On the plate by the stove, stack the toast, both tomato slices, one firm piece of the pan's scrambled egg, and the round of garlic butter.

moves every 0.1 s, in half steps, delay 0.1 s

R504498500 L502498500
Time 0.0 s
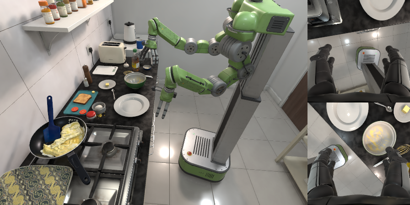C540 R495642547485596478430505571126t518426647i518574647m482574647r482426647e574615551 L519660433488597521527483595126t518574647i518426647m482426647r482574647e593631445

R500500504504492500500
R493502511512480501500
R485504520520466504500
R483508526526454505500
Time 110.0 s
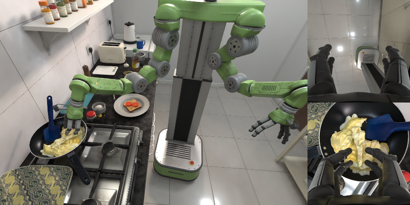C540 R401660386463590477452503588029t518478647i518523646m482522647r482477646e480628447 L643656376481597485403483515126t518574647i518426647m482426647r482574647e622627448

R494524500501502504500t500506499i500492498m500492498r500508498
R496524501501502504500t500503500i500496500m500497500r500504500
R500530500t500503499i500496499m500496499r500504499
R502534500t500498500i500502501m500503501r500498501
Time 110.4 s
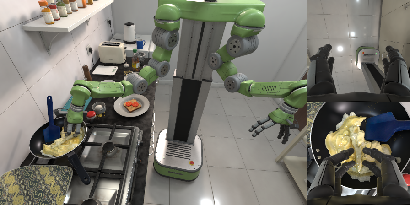C540 R399665386461589478453501588018t518483646i518517646m482516646r482483646e481630447 L643656376481597485403483515126t518574647i518426647m482426647r482574647e622627448

R501530502t500498501i500503501
R501522502t500498501
R501514502m500504502
Rm500506502
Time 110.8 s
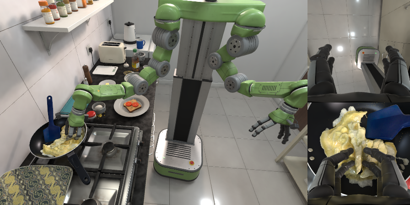C540 R399670385460589478452501588023t518481647i518519646m482515645r482482646e481632447 L643656376481597485403483515126t518574647i518426647m482426647r482574647e622627448

Rm500507503r500498501
Rm500507503
Rm500507503
Rt500505500i500495500m500499502r500503501
R501510502500500500500m500497501
Rt500505500i500495500m500497501r500504500
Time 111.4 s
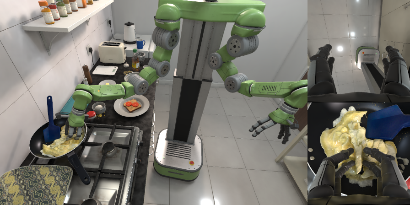C540 R399670385460589478452500588019t518483647i518518647m482516646r482483646e481632447 L643656376480597485403483515126t518574647i518426647m482426647r482574647e622627448

Rt500505500i500495500m500496501r500505500
Rt500505500i500495500r500505500
Rt500505500i500495500m500496500r500505500
Rt500505500i500495500m500495500r500506500
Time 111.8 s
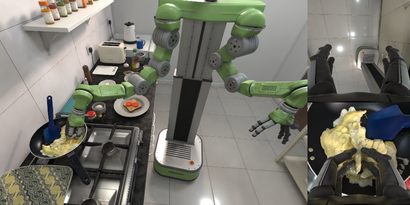C540 R399670385460589478452500588007t518489647i518512647m482513647r482485647e481632447 L643656376480597485403483515126t518574647i518426647m482426647r482574647e622627448

Rt500505500i500495500m500494500
Rt500505500i500495500r500506500
Rt500505500i500495500m500499499r500502499
Rt500505500i500494500
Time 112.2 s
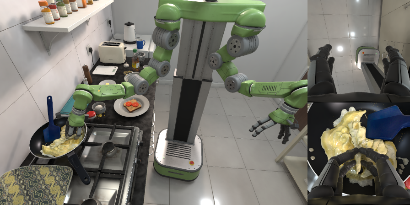C540 R399670385460589478452500588000t518494647i518508647m482511648r482486648e481632447 L643656376480597485403483515126t518574647i518426647m482426647r482574647e622627448

Rt500506499i500493499
R499508504t500504498i500493497m500494498r500507498
R499496504498500500500t500508495i500488493m500488496r500513496
R498482501496498501500t500512493i500482490m500482493r500518493
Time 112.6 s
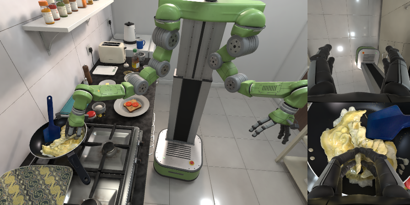C540 R399670385460589478452501588000t518495648i518507648m482511646r482486647e481632447 L643656376481597485403483515126t518574647i518426647m482426647r482574647e622627448

R494468499493498502500t500514493i500480489m500481492r500520492
R488454497491498502500
R485446494491498504500t500513494r500516493
R483440494489498503500
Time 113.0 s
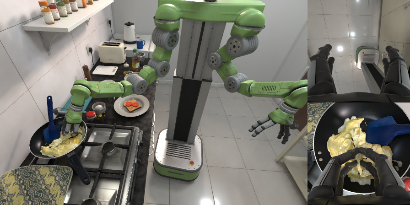C540 R397663384459587473451505587000t518496647i518507647m482507646r482491646e480631448 L643656376481597485403483515126t518574647i518426647m482426647r482574647e622627448

R487436495489498503500r500515493
R492428498490500508500
R500416502489500512500
R507408506488500514500
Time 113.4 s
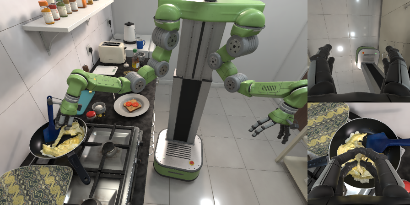C540 R394649383456583466450509586000t518496647i518507647m482507646r482491646e478628447 L643656376481597485403483515126t518574647i518426647m482426647r482574647e622627448

R511408507490500514500
R511420507491500512500
R507442504494500509500
R503466503497500505500
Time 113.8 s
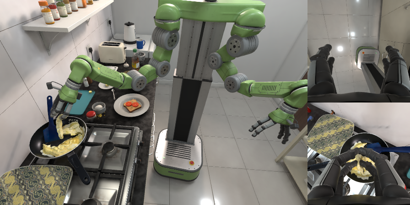C540 R396631384448575460449511585000t518496647i518507647m482507646r482491646e479626448 L643656376481597485403483515126t518574647i518426647m482426647r482574647e622627448

hold
hold
hold
hold
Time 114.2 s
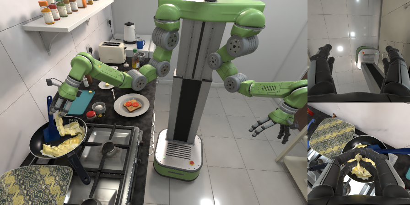C540 R396628384447574459449511585000t518496647i518507647m482506646r482491646e479625448 L643656376481597485403483515126t518574647i518426647m482426647r482574647e622627448

hold
hold
R503496503
hold
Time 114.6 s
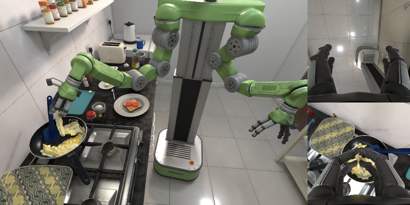C540 R396628384447574459449511585000t518496647i518507647m482506646r482491646e479625448 L643656376481597485403483515126t518574647i518426647m482426647r482574647e622627448

hold
hold
hold
hold
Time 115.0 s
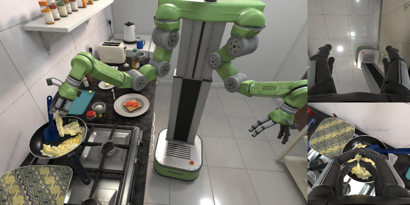C540 R396628384447574459449511585000t518496647i518507647m482506645r482491646e479625448 L643656376481597485403483515126t518574647i518426647m482426647r482574647e622627448

hold
hold
hold
hold
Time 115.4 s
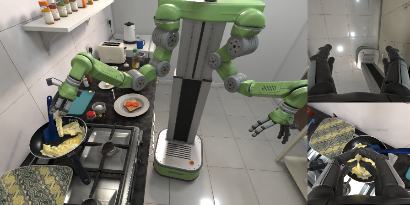C540 R396628384447574459449511585000t518496647i518507647m482506645r482491646e479625448 L643656376481597485403483515126t518574647i518426647m482426647r482574647e622627448

hold
hold
hold
R508488517500502500500
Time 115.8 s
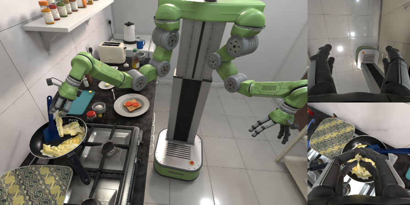C540 R396628384447574459449511585000t518496647i518507647m482506645r482491646e479625448 L643656376481597485403483515126t518574647i518426647m482426647r482574647e622627448

R516476533
R527460556500504502500
R535450575501506504500
R538444584503508505500
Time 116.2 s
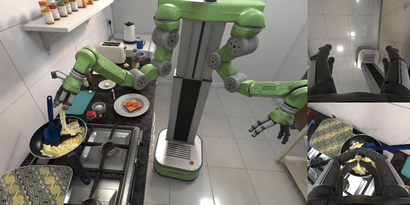C540 R399622392445574460451510587000t518496647i518507647m482506645r482491646e481625451 L643656376481597485403483515126t518574647i518426647m482426647r482574647e622627448

R539444588503508503500
R539446588501508502500
R538450592503508503500
R537462598504510501500
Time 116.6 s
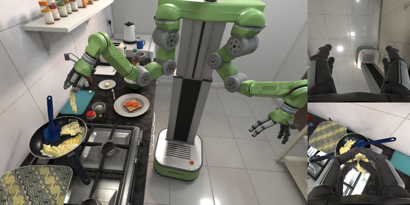C540 R408611411441572464455508589000t518496647i518507647m482506645r482491646e486625458 L643656376481597485403483515126t518574647i518426647m482426647r482574647e622627448

R534478602504512501500
R529500604504516501500
R525518605504520501500
R520538600504520499500
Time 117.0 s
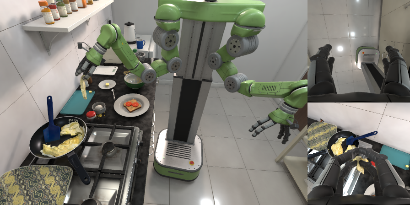C540 R414608433436571471464505593000t518496647i518507647m482506645r482491646e494625467 L643656376481597485403483515126t518574647i518426647m482426647r482574647e622627448

R517552595506520500500
R518562591504520499500
R523566586505520497500
R529570582505520489500
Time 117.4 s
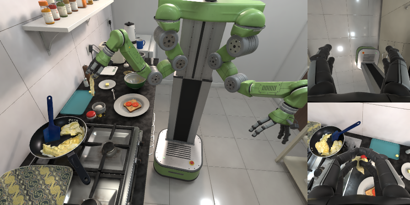C540 R418619452433572482478503597000t518496647i518507647m482506645r482491646e504633475 L643656376481597485403483515126t518574647i518426647m482426647r482574647e622627448

R534574579504520483500
R537576571503518480500
R541578566503518480500
R544580563504518478500
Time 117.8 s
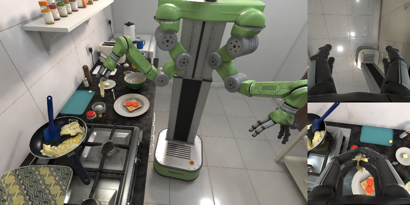C540 R425635468439579492491503600000t518496647i518507647m482506645r482491646e516639479 L643656376481597485403483515126t518574647i518426647m482426647r482574647e622627448

R544580563504518478500
R544580563503518480500
R544578563503518480500
R542574560503518480500
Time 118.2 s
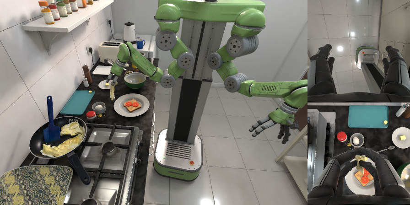C540 R435652482451587501504501600000t518496647i518507647m482506645r482491646e527641479 L643656376481597485403483515126t518574647i518426647m482426647r482574647e622627448

R538570555503516482500
R528554542502512486500
R520536528501508490500
R511516515
